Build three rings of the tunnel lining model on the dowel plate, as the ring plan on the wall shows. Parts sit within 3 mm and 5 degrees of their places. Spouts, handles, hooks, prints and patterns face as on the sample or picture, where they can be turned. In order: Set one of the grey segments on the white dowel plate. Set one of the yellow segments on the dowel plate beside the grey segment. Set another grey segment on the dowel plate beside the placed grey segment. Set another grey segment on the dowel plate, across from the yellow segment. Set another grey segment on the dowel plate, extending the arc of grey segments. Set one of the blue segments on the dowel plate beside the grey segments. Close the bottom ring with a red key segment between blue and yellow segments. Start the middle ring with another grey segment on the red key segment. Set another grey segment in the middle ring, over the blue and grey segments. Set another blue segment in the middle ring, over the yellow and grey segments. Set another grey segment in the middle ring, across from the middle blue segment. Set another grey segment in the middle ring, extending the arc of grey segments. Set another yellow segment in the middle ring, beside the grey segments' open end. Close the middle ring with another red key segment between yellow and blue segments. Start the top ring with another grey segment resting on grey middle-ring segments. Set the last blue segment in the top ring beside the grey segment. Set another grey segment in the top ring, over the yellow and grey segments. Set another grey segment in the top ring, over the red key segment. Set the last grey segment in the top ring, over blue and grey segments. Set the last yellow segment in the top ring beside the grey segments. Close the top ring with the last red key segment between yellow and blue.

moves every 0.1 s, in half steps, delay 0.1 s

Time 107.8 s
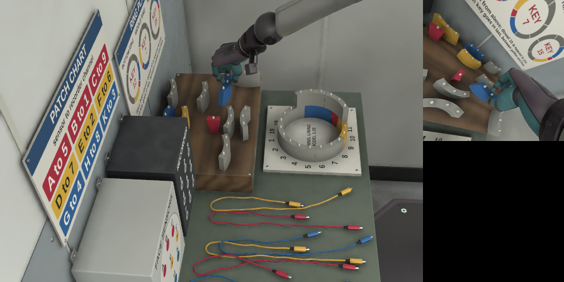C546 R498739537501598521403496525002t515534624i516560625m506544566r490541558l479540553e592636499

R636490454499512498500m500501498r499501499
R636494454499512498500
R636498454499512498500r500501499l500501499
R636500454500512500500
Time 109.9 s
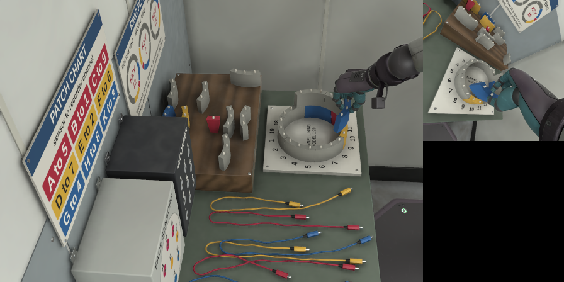C546 R573745511506598521411496545003t515534624i516560625m506545563r490542556l478542551e644631455

hold
hold
hold
hold
R502506504498500501500
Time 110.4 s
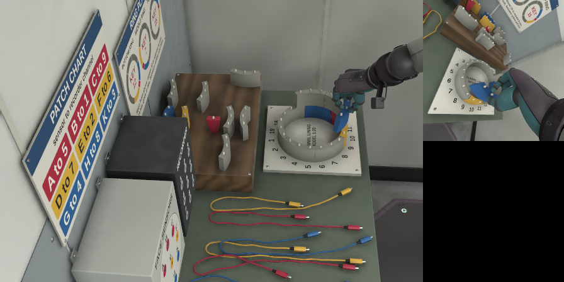C546 R573746511506598521411496545003t515534624i516560625m506545563r490542556l478542551e643631455

R503514505496498500500
R505532511
R506548513
R505554511
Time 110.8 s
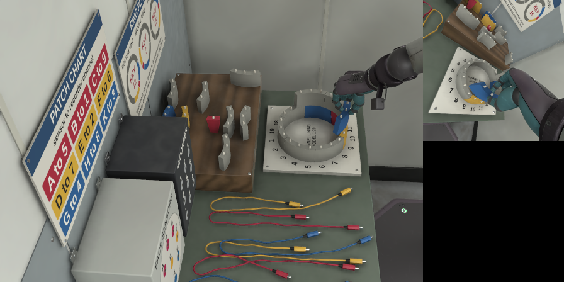C546 R573749511506598519411497545003t515534624i516560625m506545563r490542556l478542551e640630455

R505548506
R504538503
R504530503
R503526501
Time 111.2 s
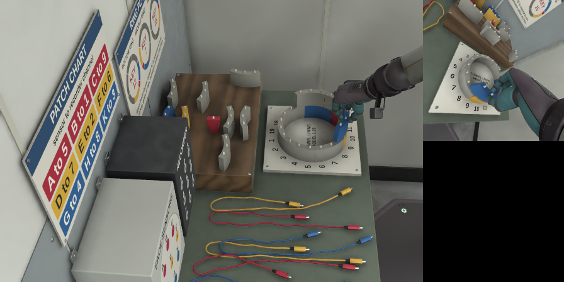C546 R574757512506598519411497545003t515534624i516560625m506545563r490542556l478542551e630636451

R501522502
hold
R501512502
hold
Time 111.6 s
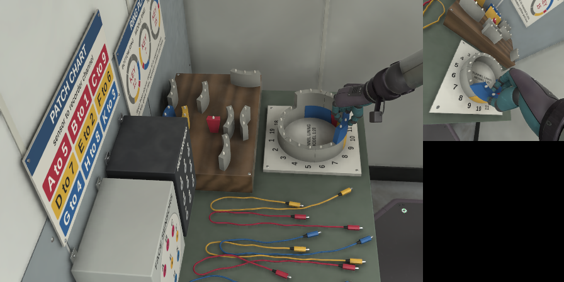C546 R574759512506598519411497545003t514535624i516560625m506545563r490542556l478542551e626638449

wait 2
R501506502t502506499i501495499
R501502502t500501500i500499500
Rt500498500i500502500
R501498502t500496500i500504500
R501490502t501493500i500506500m500500502r500499502l500499501
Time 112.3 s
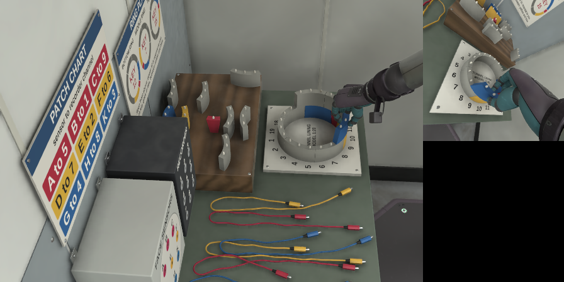C546 R574760512506598519411497545005t514533625i516561625m506545563r490542556l478542551e626639449

R499476503t501493500m500499506r500498506l501497503
R487458506499498503500t500496500m500499504r500499505l501498505
R471446508496498504500t500499500m500498505
R438446515488496508500m500499504r500500502l500500502
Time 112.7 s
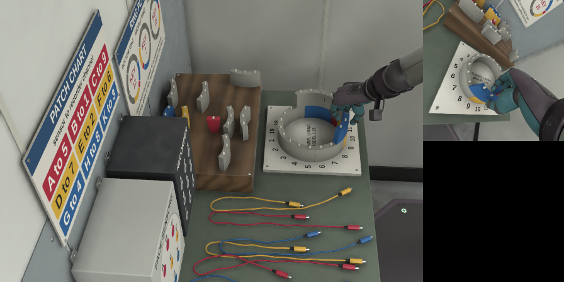C546 R573757512506598519410497544014t515526625i516567625m506544568r490540561l479539554e629636451

R407454520483494511500m500499504r500500502l500500502
R384464527480492514500
R374470530479490515500m500500502r500500502l500500502e431468616
R374474530479490517500r500500502e430478618
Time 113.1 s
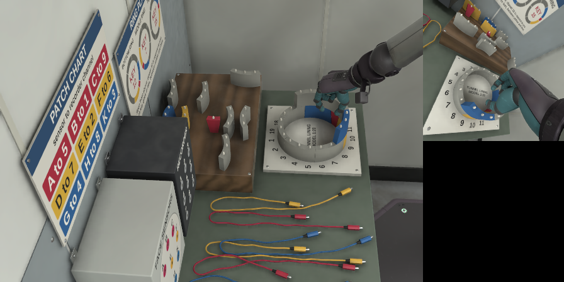C546 R560749514501599511409496542014t515526625i516567625m506543572r490541563l478539557e625627466

R373476528479490517500m500501502r500500502l500500502e432486624
R372480531477490516500r500500502e434492627
R372482531477490516500e435502629
R373488533477490516500
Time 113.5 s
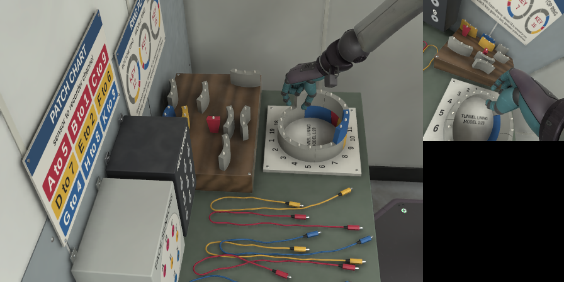C546 R538745518492600499407493537014t515526625i516567625m506543574r490540565l478539559e613624486

R374494530477492516500
R382500528478492513500
R395508526479492513500
R425518520485494510500
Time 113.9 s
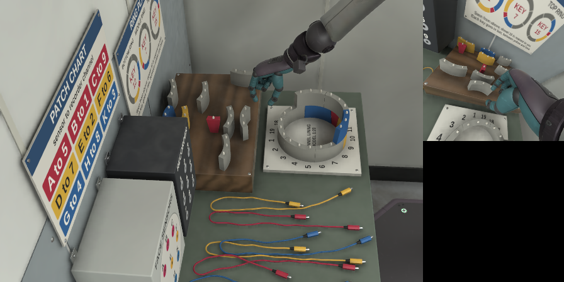C546 R517744522484598486406490533014t515526625i516567625m506543574r490540566l478539559e603627507

R457528513
R484528504
R496522502498500501500
hold
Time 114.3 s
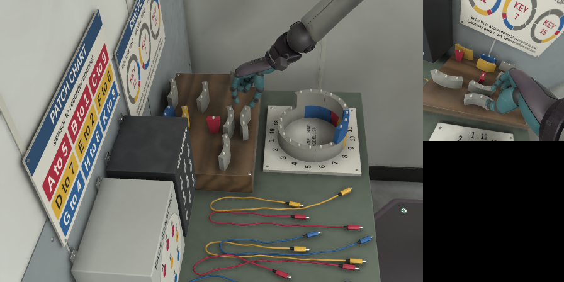C546 R507748524481596479406488531014t515526625i516567625m506543574r490540566l478539559e596633517

hold
hold
hold
hold
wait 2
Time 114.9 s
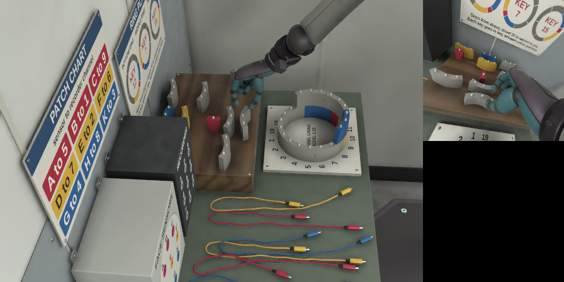C546 R506749525481596479406488531014t515526625i516567625m506543574r490540566l478539559e595634517

R504498498
hold
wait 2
R504506500t500502500
R504516498t501506499i500496499m500500499r500500499l501500500
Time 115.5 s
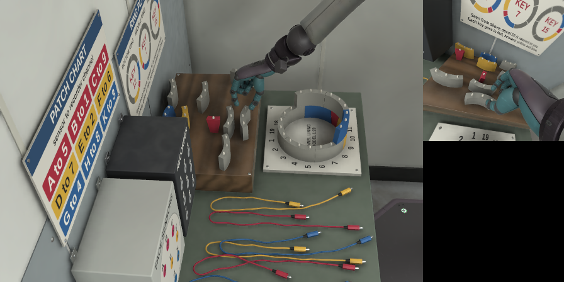C546 R507749524481596479406488531014t515526625i516567625m506543574r490540566l478539559e595633516

R504530498t500502500i499498500m500500501r499500500
R501538497t500504499i500497499m499500500
R503538501t500499500i500500501m500500501r500500501
R502530499
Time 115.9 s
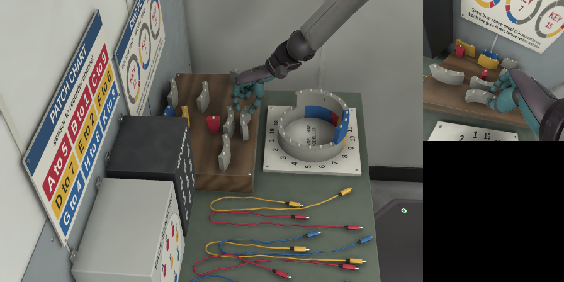C546 R507754524481596479406488531008t515530624i515564625m506543574r490540566l479539559e592636515

R503518501
Rt500499500
hold
hold
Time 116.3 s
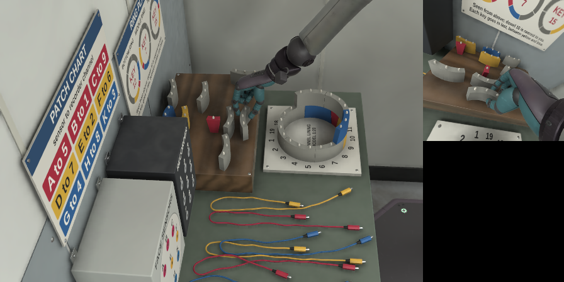C546 R507757524481596479406488531010t515529624i516565626m507543574r490540566l479539559e589638513

Rt500504500i500493499
hold
Rt500504500i500494500
Rt500499500i500499500
Rt500504499i501496499m500500499r500500499
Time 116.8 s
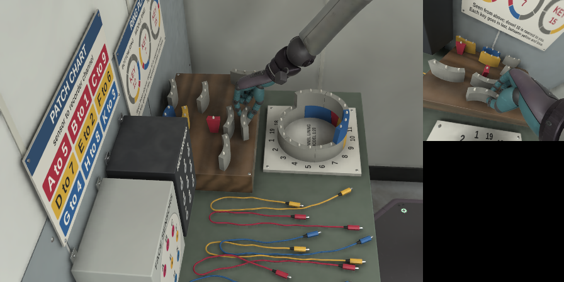C546 R507757524481596479406488531005t515531624i515560626m507543574r490540566l479539559e589638513

Rt500509498i501492497m500500497r500500497l500500498
R503496501t501512496i502490496
R503488501t501511497m500500497r500500497l501500497
R506476504t501511497i502489497m500500497r500500497
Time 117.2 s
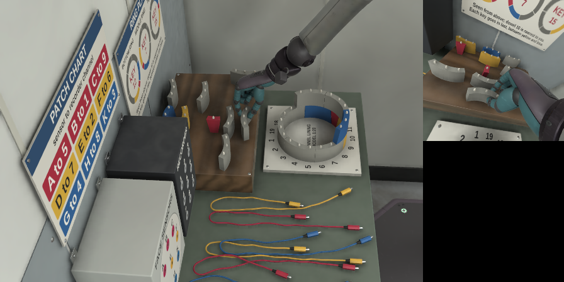C546 R507757524481596479406488531004t515533624i516559625m507544572r490540564l479539558e589638513

R526466512498510501500m500500497r500500497l501501498
R548460520496520502500t501511497m500500497r500500497l500500498
R576458531496532502500
R591456539496540502500m500500497r500500497l500500498
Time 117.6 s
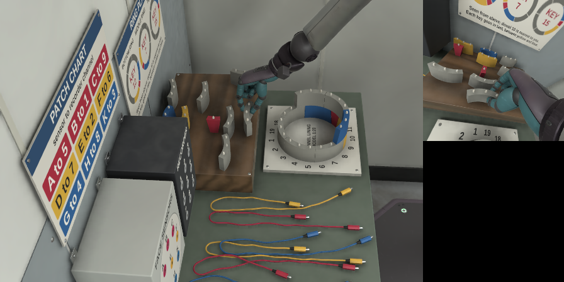C546 R510753525480596479407488536004t515532624i516559626m507544569r490540561l479540555e593635512

R602456543495546503500
R605456544495546503500m500500497r500501498l500501498
R599460542495544503500
R591468539496540502500t502512496m500501497r499501498l500501499
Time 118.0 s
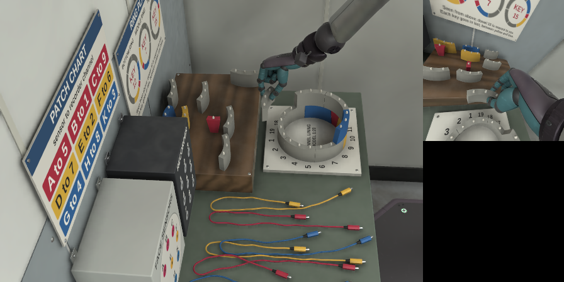C546 R525746532473595482419488557004t515532624i516559626m507544566r491540558l479540553e603627503

R568488528498530501500e528490457
R546510520498520501500e499504467
R522520509r500502499l500501499e483512479
R510518506e482512491
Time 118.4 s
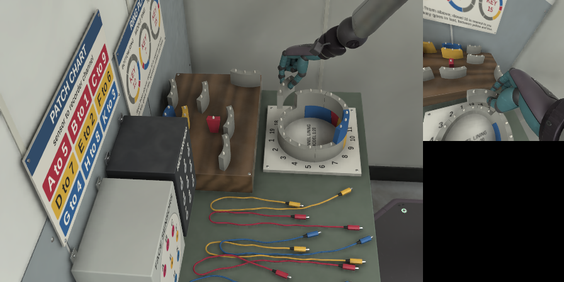C546 R537743537469594486431488571004t515533624i516559626m507545563r490541557l478541552e609624497

R504510503500502500500e489506496
Rt503511497
hold
hold
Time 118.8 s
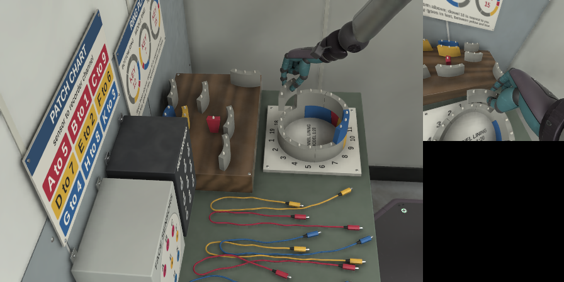C546 R538746537469594486432488573004t515533624i516559626m507545563r490543556l478542551e607626496

hold
R503496501498502501500
R502496504496504502500
R502500504493506504500
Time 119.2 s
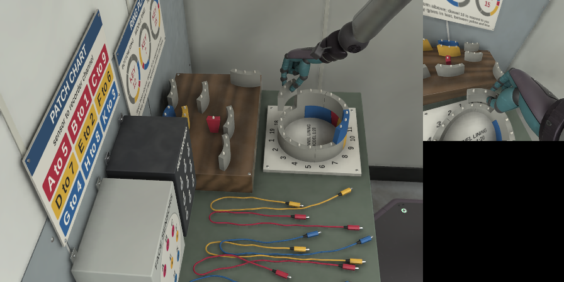C546 R538746537469594486433488573004t516532624i516559626m507545563r490543556l478542551e607626496

R503510505490508503500
R504530507
R505548506
R506556508
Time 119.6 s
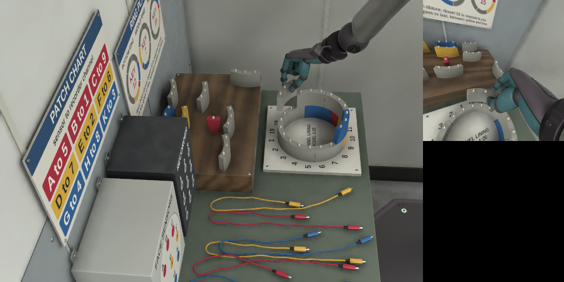C546 R538747538467593484436491576004t516532624i516559626m507545563r490543556l478542551e605626497

R507552505
R506542504
R505534502
R503528501
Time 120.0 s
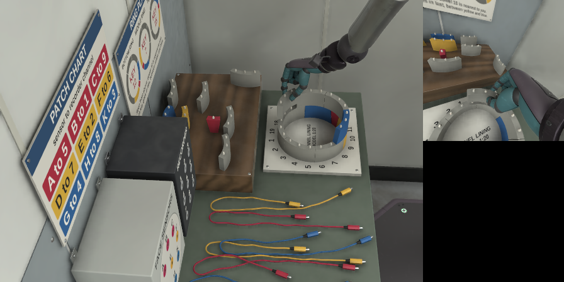C546 R539756539467593483436491576004t516532624i516559626m507545563r490543556l478542551e597632498

R503524501
R503522501
R503518501
hold
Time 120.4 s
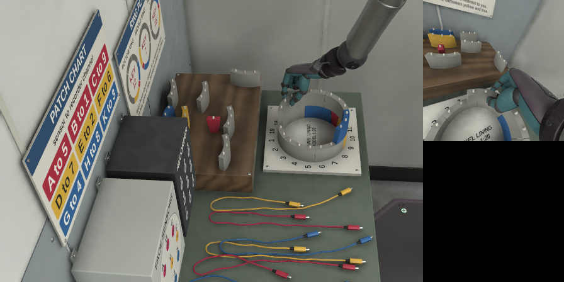C546 R539760539467593483436491576004t516533624i516559626m507545563r490543556l478542551e592635498

R502514499500500500500
R502512499
hold
hold
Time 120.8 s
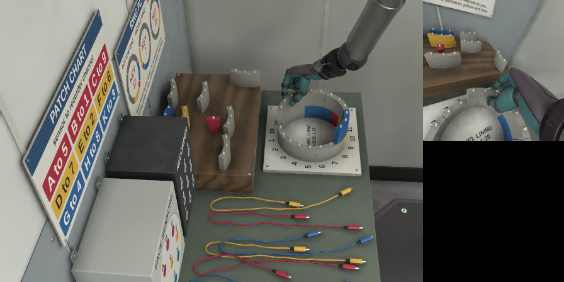C546 R539761539466593483436490576003t517533624i516559626m507545563r490543556l478542551e591636498

R502506499t501508498i501492497
R502504499t500503499i500497499
R502502499t500499500i500501500
R502500499t500497500i500503500
R502488499t500495500i500505500
R503472501t499493500i499507500m500499505r500498504l500498504
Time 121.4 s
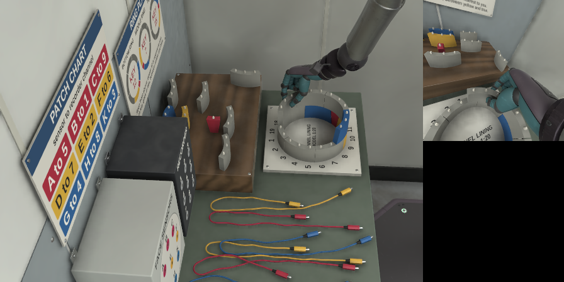C546 R539761539467593483436491576006t517531624i516561626m507545563r490543556l478542551e591636498

R499442503t499497500i499505500m500499504r500499504l500499503
R493422504501496497500m499500507r500498507l501498506
R466422508505486493500m500500502l501500503
R437436514511476486500m500498504r500500503l500500503
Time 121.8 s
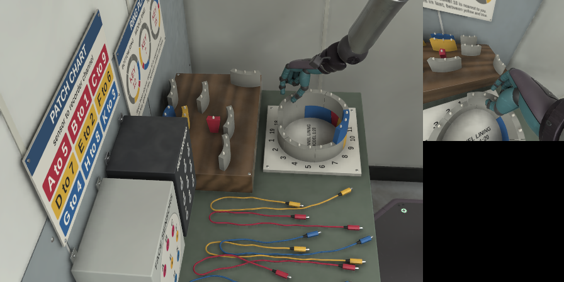C546 R538754539467593483436491576014t516527624i515567626m507544567r490541560l478540555e599631499

R413460519515468481500m500499504r500500502l500500502
R402476523519464479500m500500505r500500502
R398488524521462480500
R397492523522462482500r500500502l501500501
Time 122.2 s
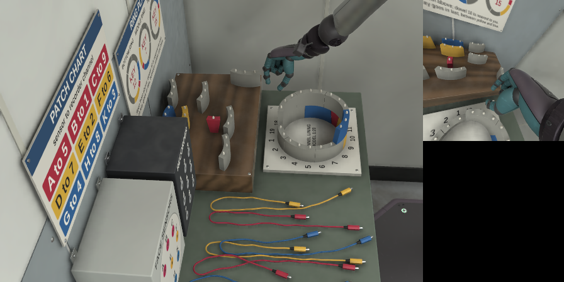C546 R526746541478597486424492564013t516527624i515568626m506543573r490541564l478540558e603627506

R399492522523462484500
R399494522524462486500
R399494522525460487500
R399494522525460487500
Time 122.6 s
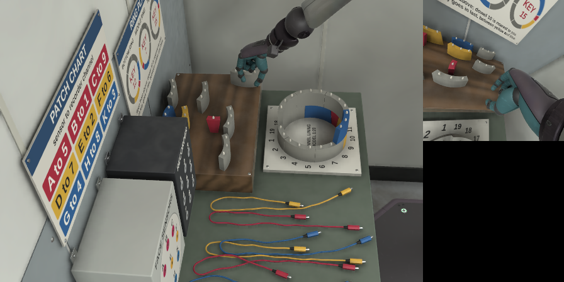C546 R510745545491600495411494545013t516527624i515568626m507543574r490541566l479540559e598632519

R401494521526460489500e464560585
R403494520525462492500
R406494518526464494500
R412498517522466495500
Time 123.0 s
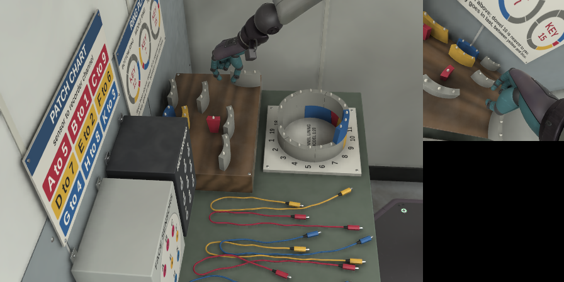C546 R493745549498600509403496522013t516527624i515568626m507543574r490541566l479540559e592641533

R435512513519474497500
R460526509511482499500
R482528505
R494520501503496501500
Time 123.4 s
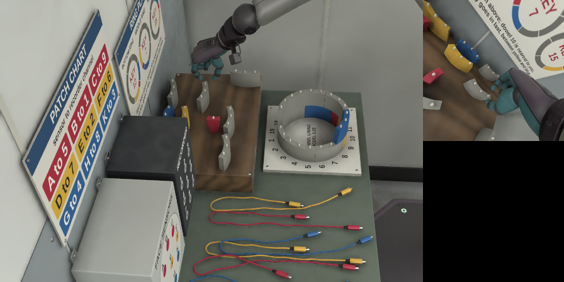C546 R481746552499598520400497506013t516527624i515568626m507543574r490541566l479540559e586651539

hold
R502504499
hold
hold
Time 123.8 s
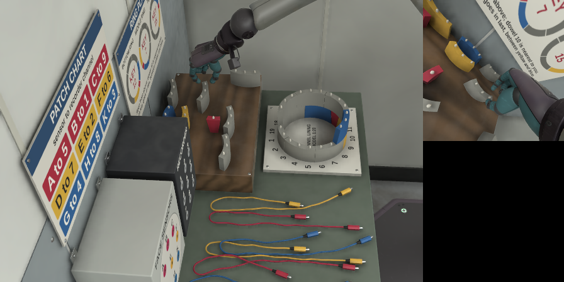C546 R480749552498598521400497504013t516527624i515568626m507543574r490541566l479540559e585653539

hold
R502506499
R501514497501500502500
R501528497
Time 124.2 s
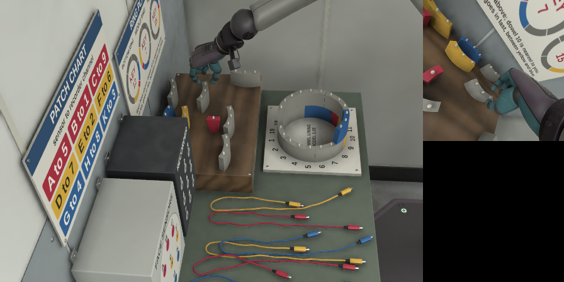C546 R480750552498598521400497504013t516527624i515568626m507543574r490541566l479540559e584653539

R501538497
R502538499
R501530502
hold
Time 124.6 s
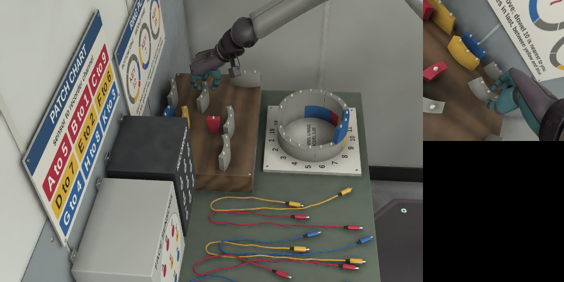C546 R480756552497598521400496504013t516527624i515568626m507543574r490541566l479540559e582655538

hold
hold
R502500499
hold
hold
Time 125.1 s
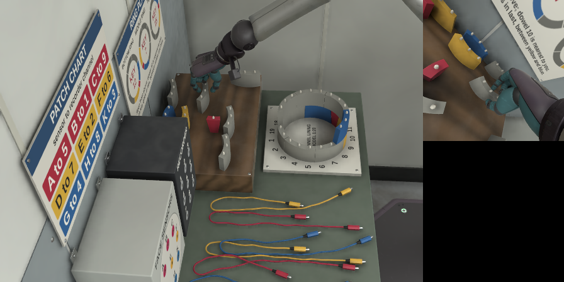C546 R480757552497598521400496504013t516527624i515568626m507543574r490541566l479540559e581656537

hold
Rt499503501i500495500
hold
Rt499504500i500494500
Rt500506500i500494500
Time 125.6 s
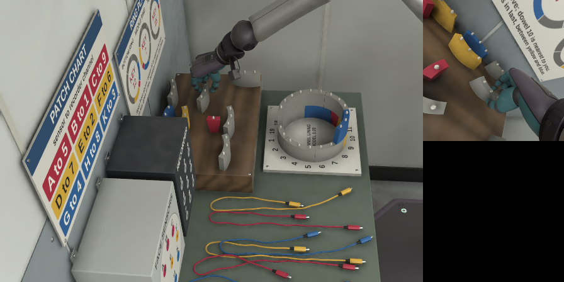C546 R479757552497598521400496504009t515529625i515564626m507543574r490541566l479540559e581656537

Rt500506500i500494500
Rt500505500
Rt501503498i501495498r500500499
Rt501507497i502491497m500500498r500500498l500500499
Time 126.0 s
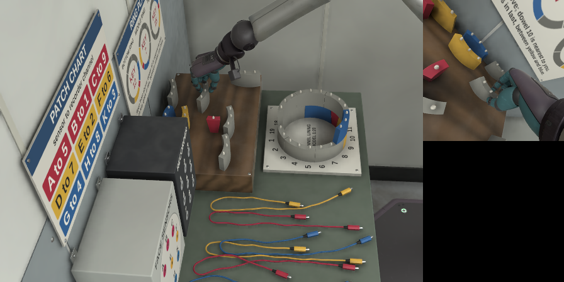C546 R479757552497598521400496504004t515533625i515561626m507543574r490541566l479540559e581656537

Rt501512496i502487495m500500497r500500497l500500497
Ri502489496m500500497r500500497
R503496501m500500497r500500497l501500498
R503486501m500500497r500500497l501501498
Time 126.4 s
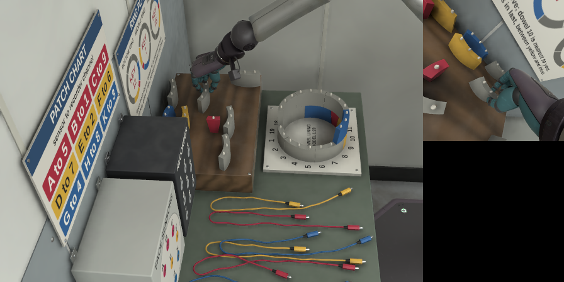C546 R479757552497598521400496504003t515533624i516559625m507543571r490540563l479540556e581656537

R504476498500502500500m500500497r500500497l501501498
R510470493500512500500
R518470487498522501500i501489496m500500497r500500497l500500498
R526470480498534501500
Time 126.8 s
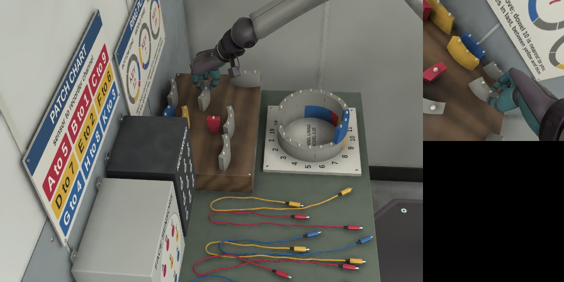C546 R480754551498598521400496508003t515533624i516559625m507544568r490540560l479541554e582654536

R532472475498542501500t502512496m500500497r500501497l500500498
R534472474500546500500e500468406
R536474473500548500500m500500497l500501498e502474414
R537474475500548500500m500501498r499501499
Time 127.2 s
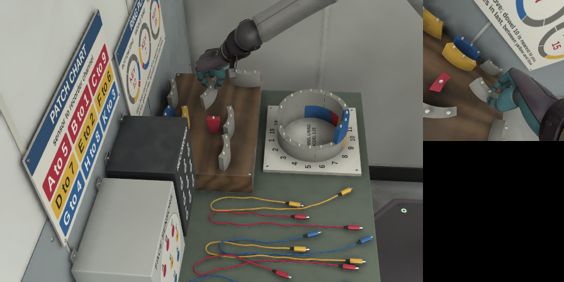C546 R485750547503598520405496530003t515533624i516559625m507544565r491541557l479541552e582648522

R537474475500550500500
R537476475500550500500
R536478473500548500500r500501499
R536480473500548500500
